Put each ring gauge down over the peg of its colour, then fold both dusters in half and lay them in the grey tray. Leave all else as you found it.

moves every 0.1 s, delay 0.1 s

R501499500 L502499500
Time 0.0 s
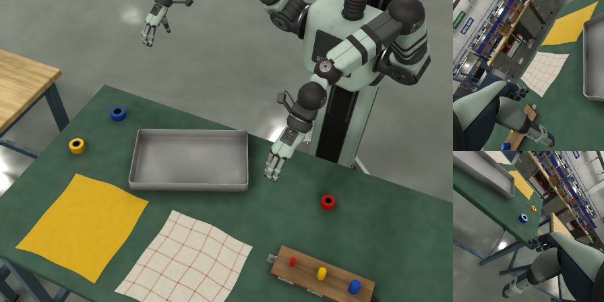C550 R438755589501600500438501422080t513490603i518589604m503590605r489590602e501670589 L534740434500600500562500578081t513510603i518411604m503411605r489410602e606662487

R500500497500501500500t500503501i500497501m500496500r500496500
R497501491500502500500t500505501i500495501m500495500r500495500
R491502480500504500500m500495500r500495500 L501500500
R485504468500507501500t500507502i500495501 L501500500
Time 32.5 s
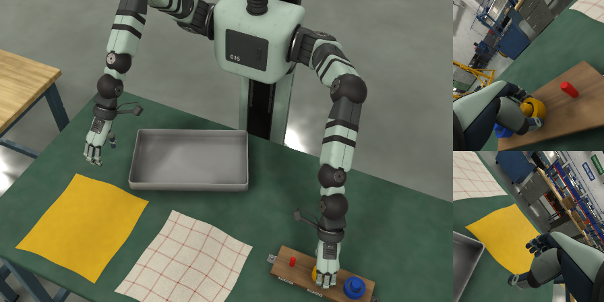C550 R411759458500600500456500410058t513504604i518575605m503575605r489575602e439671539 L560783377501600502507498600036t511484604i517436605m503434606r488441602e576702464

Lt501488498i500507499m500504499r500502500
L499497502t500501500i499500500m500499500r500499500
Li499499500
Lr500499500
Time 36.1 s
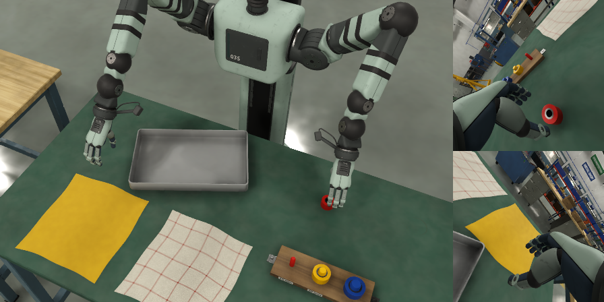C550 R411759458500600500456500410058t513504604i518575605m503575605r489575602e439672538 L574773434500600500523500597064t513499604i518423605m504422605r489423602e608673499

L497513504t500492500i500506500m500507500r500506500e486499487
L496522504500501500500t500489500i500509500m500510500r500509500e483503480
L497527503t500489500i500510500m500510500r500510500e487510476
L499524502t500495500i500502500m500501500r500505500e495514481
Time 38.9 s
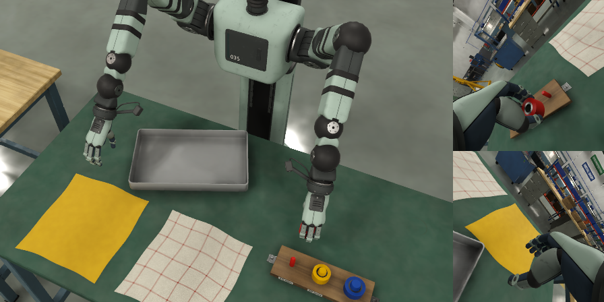C550 R411759458500600500456500410058t513504604i518575605m503575605r489575602e439672539 L549762396500600501520499598030t513480604i519438605m504437605r489444603e575675480

L483499475
L490499486
L496498494
L499497499
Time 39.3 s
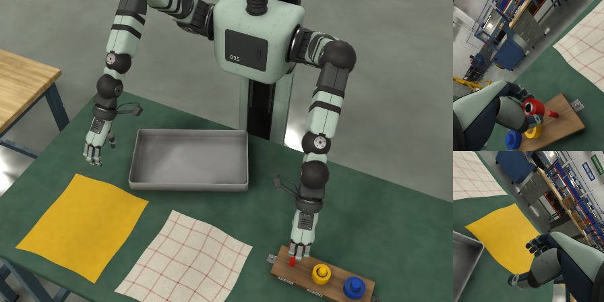C550 R411759458500600500456500410058t513504604i518575605m503575605r489575602e439672539 L543762386501600500519500598030t513480604i519438605m504437605r489444603e567683473

hold
Lt506462481
hold
hold
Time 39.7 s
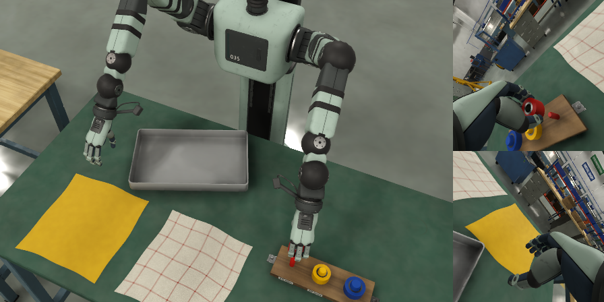C550 R411759458500600500456500410058t513504604i518575605m503575605r489575602e439672539 L543762385500600500519500598030t513480604i519438605m504437605r489444603e566683473

hold
hold
L501498502
hold
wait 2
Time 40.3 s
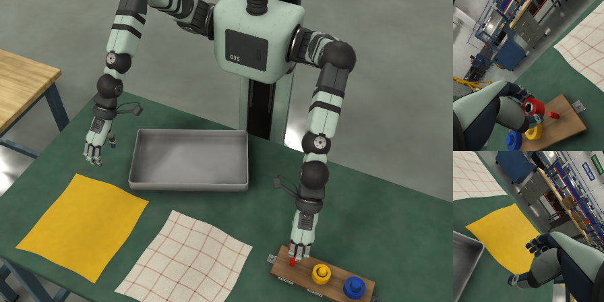C550 R411759458500600500456500410058t513504604i518575605m503575605r489575602e439672539 L543762385500600500519500598030t514480604i519438605m504437605r489444603e567683473

L500503502
L500509503
L500513502500500499500
L500514502
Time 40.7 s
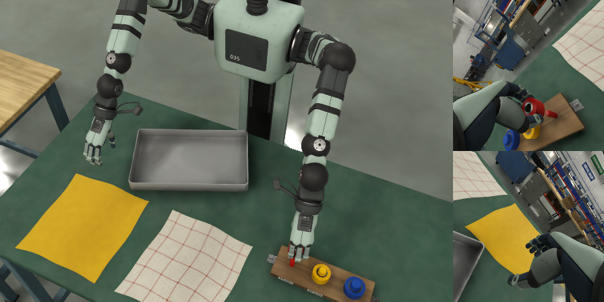C550 R411759458500600500456500410058t513504604i518575605m503575605r489575602e439672539 L543765386501600500519500598030t514480604i519438605m504437605r489444603e567684473

L500515502499500499500
L500516502
L500514501
L501514501
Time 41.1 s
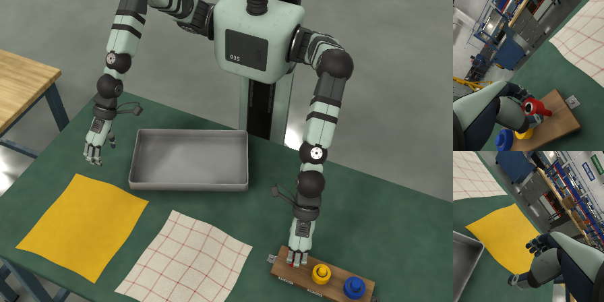C550 R411759458500600500456500410058t513504604i518575605m503575605r489575602e439672539 L543772386502600499519501598030t514480604i519438605m504437605r489444603e566687471

L500515501
L500517502
L500517502
L500516501
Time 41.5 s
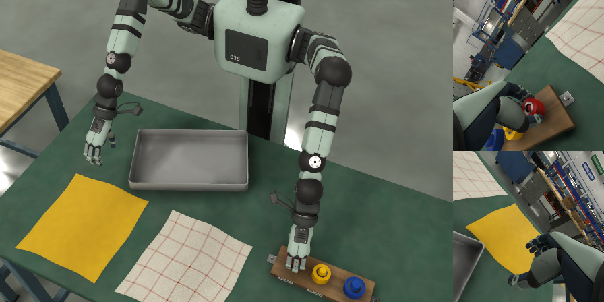C550 R411759458500600500456500410058t513504604i518575605m503575605r489575602e439672539 L543780386502600499519501598030t514480604i519438605m504437605r489444602e565691469

L500509501
hold
hold
hold
R506500498 Lt502479494i498514497m500508498
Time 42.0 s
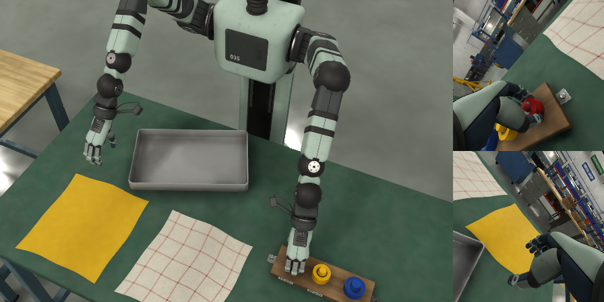C550 R411759458500600500456500410058t513504604i518575605m503575605r489575602e439672539 L543783386502600499519501598029t514480604i519438605m504437605r489444602e565694467

R513501494499500500500 Lt500499500i500500501m500501500
R523502489499500501500 Lt500501500i500499500m500499500r500499500
R533503483498501501500 L501500502
R540504479497501501500 Lt500500499i500500499m500499500r500498500
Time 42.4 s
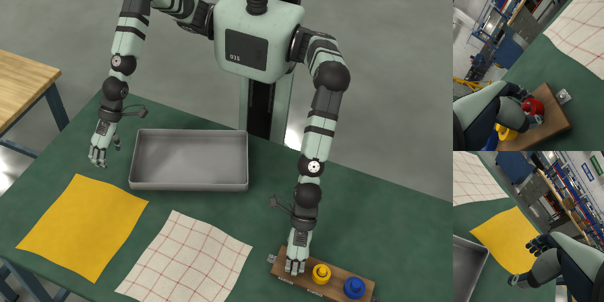C550 R417760455500600499456499410058t513504604i517575605m503575605r489575602e442672536 L543783386502600499519501598033t514482605i519436606m504435606r489444603e565694467

R543505478 L501498502i500499500r500498500
R545505477498500502500 L500492502t500504500i500496500m500496500r500494500
R545505477497501502500 L500484501t499511500i499492500m500492499r500489500
R544505478497501501500 L499471502t499512500i499490499m500489499r500488500
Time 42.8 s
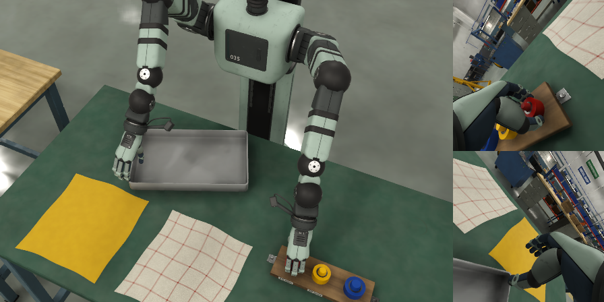C550 R435762445498600496455496411058t513504604i518575605m503575605r489575602e454674528 L543782386502600499519500598036t514483604i519434605m504433606r489441603e565693468

R544504478497500501500 L496462504t499511500i499491500m500491500r500488500
R541504480497500501500 L488465509499503500500t500506500i499496500m500496500
R535504482498501501500e516518484 L479475515498507501500m500500501
R525503488e506515488 L467486522497511502500i500502500m500502500
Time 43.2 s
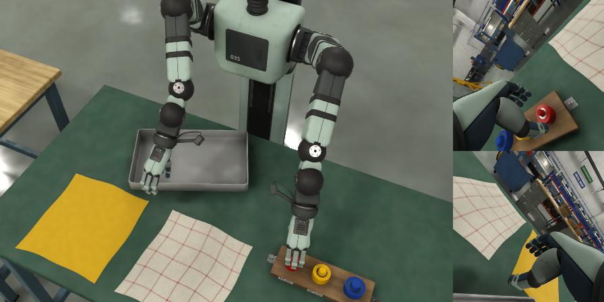C550 R454764434496600492454491412058t513504604i518575605m503575605r489575602e466679521 L541769387502600498521501598060t513495604i518424605m503423605r489427603e565685472

R514501494499500500500e502510493 L458495526496513502500m500503500e495491507
R506500498e499507496 L457498527496513502500i500501500
R501499500e497505497 L463499525497511502500m500501500
Re498504497 L473499519498508502500
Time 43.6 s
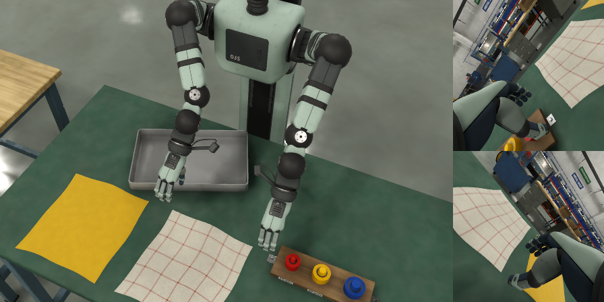C550 R462765430496600491454490412058t513504604i518575605m503575605r489575602e468684518 L524765397498600493538507592059t513497604i518425605m504425605r489425603e563679476

L484500511498505501500
L493500505499503501500
L497499503
L499499502
